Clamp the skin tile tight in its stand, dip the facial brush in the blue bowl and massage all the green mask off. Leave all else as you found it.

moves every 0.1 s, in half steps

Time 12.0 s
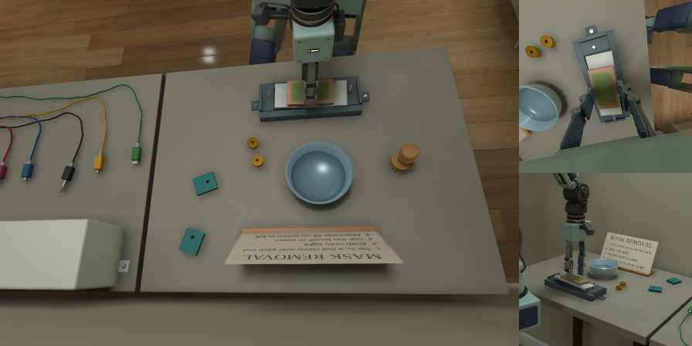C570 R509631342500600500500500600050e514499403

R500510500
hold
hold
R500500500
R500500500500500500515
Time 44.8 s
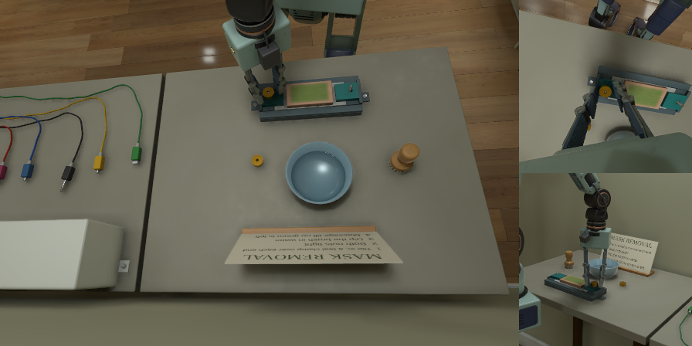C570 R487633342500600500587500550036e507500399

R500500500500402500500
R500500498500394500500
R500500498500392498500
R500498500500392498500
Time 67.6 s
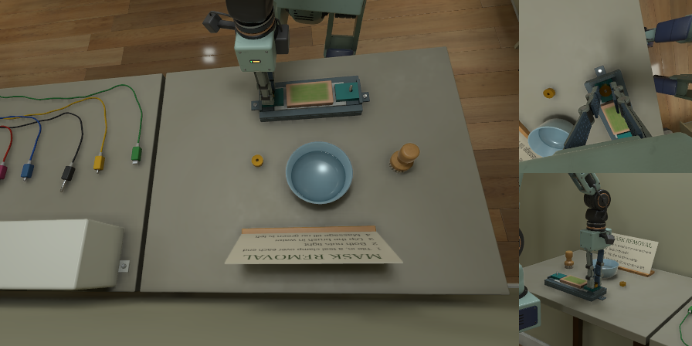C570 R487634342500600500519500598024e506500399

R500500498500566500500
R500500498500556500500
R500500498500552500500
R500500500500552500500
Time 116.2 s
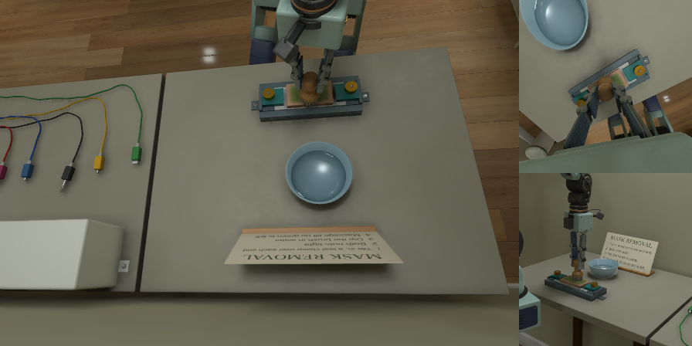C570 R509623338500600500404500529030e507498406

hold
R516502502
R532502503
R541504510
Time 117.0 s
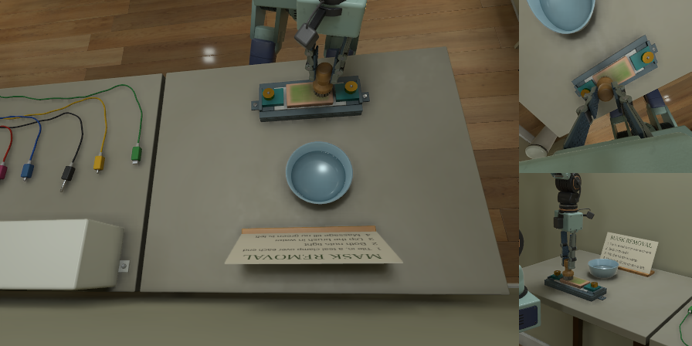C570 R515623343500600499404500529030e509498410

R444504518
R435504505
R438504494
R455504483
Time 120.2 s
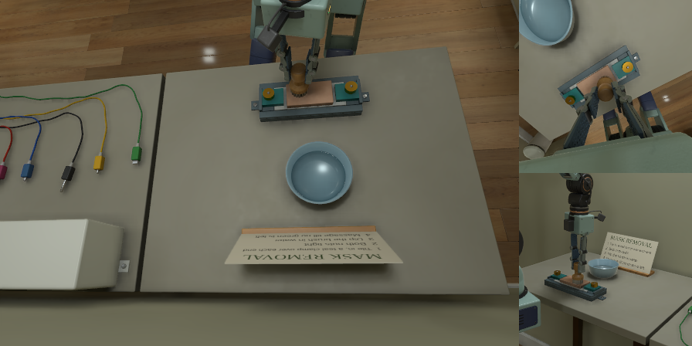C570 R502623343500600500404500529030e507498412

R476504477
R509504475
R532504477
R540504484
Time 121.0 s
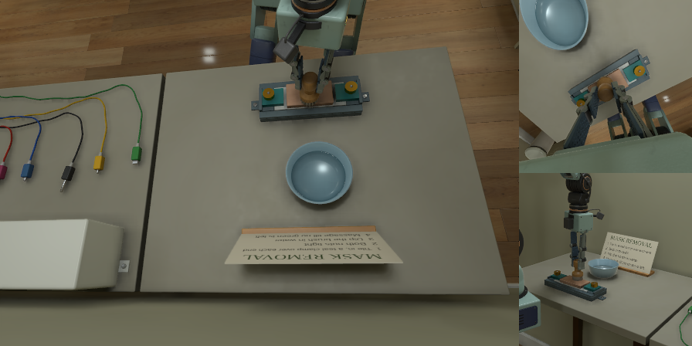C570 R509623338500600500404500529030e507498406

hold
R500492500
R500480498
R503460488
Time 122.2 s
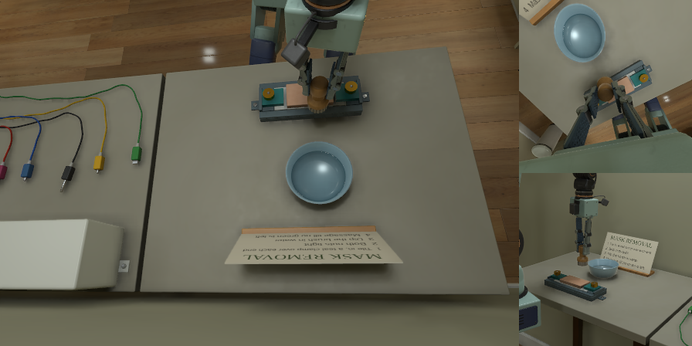C570 R512612327500600500404500529030e507499403

hold
R502484500
R507472495
R532484477
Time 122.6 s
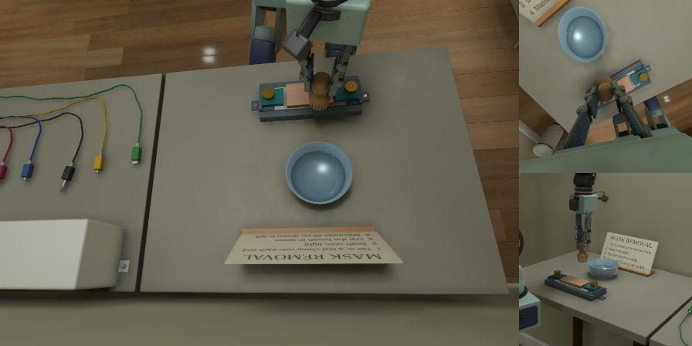C570 R513608326500600499404500529030e508499404

R561508458
R580528446
R584536442
R584540442
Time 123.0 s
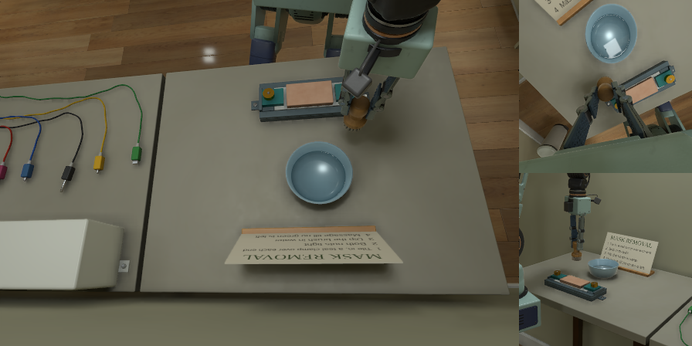C570 R528613316499600501404499529030e510503391

R584540442
R584540442
R580542446
R560548460e520538442
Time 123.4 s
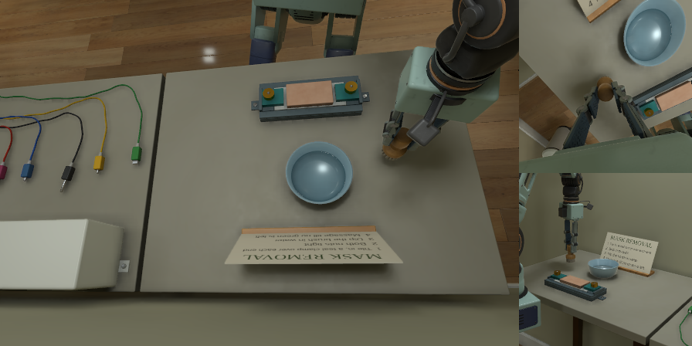C570 R548624303499600501404499529030e517511375

R539552474
R515542488
R504528496
hold
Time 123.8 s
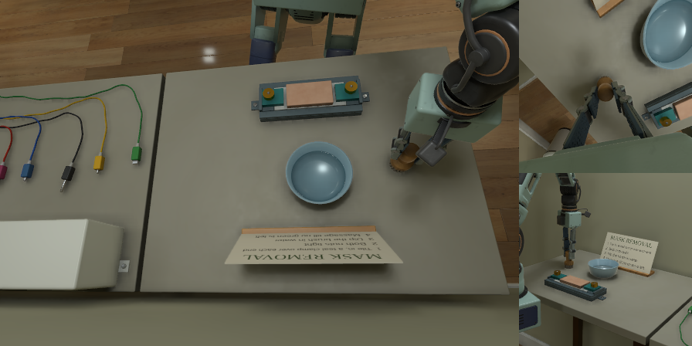C570 R552631301500600500404500529030e519516368

hold
hold
R498502500500500500524
hold
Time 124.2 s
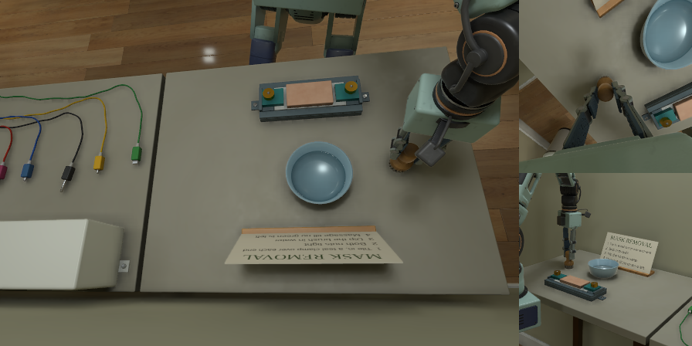C570 R552632301500600500404500529035e519516368

hold
hold
hold
hold
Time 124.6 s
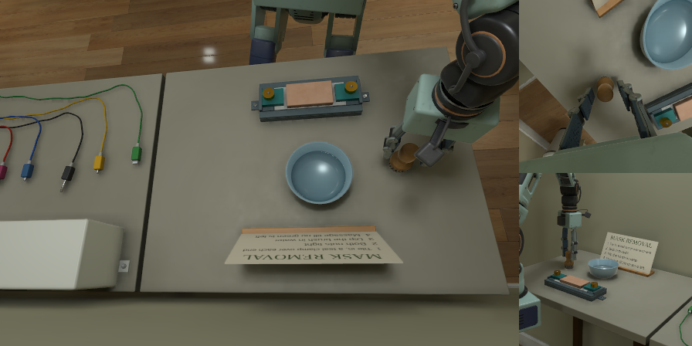C570 R552632301500600500404500529054e519516368

hold
hold
R502490500
R500476500
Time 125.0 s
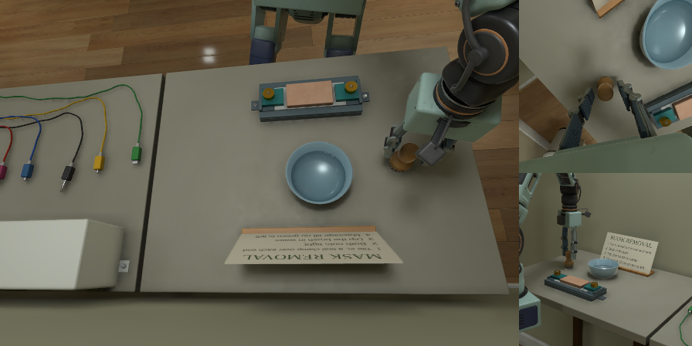C570 R552630301500600500404500529054e519516368

R500454500
R500436504500500500513
R500430520
R496436538500500500524
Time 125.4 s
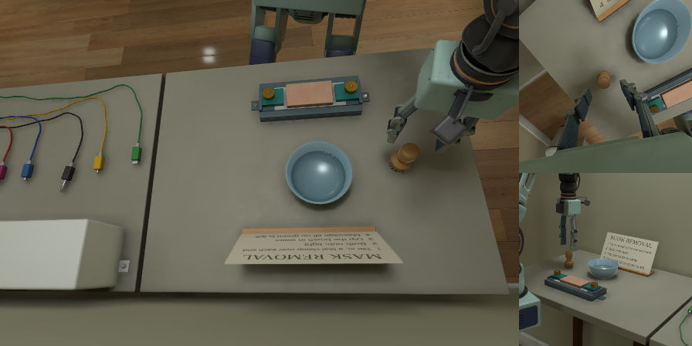C570 R552617303500600499404500529073e518512374

R495452548
R495470546502500500506
R497484534
R498490520
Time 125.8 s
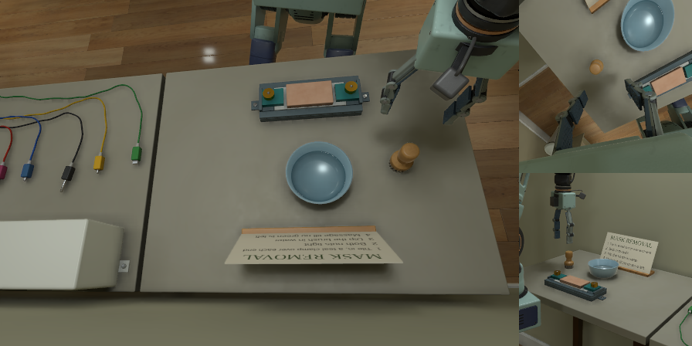C570 R551611312500600500404500529085e516506384

R499496510
hold
R500500500
hold
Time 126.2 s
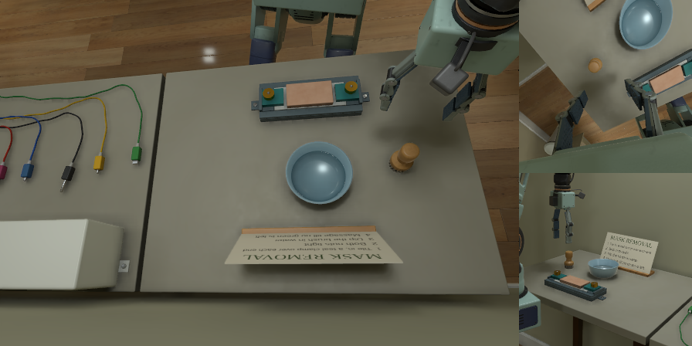C570 R551611313500600500404500529085e516505385

hold
hold
hold
hold
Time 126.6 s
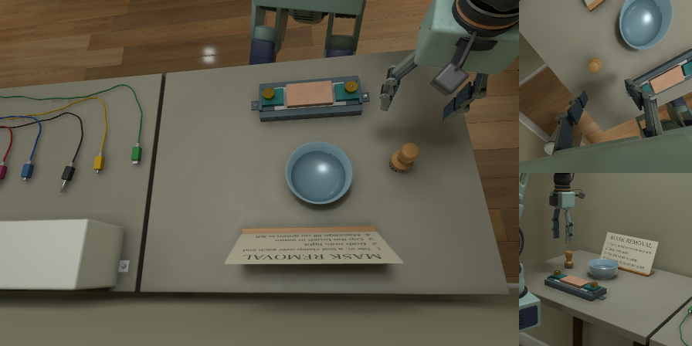C570 R551611313500600500404500529085e516505385

hold
hold
hold
hold
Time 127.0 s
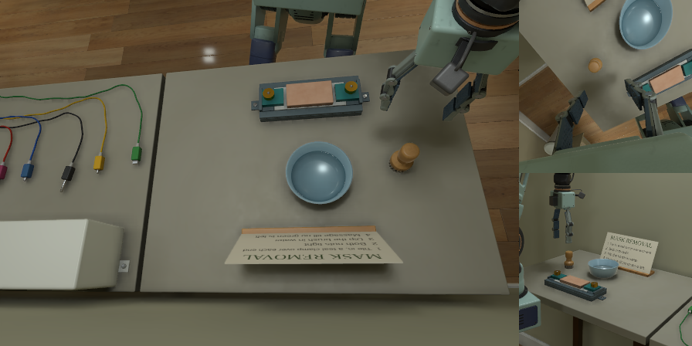C570 R551611313500600500404500529085e516505385

hold
hold
hold
hold
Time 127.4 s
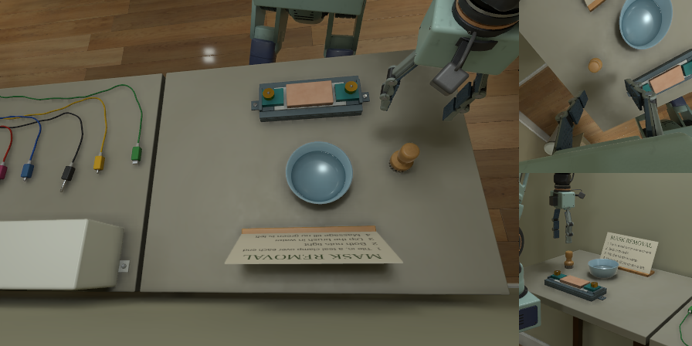C570 R551611313500600500404500529085e516505385

done
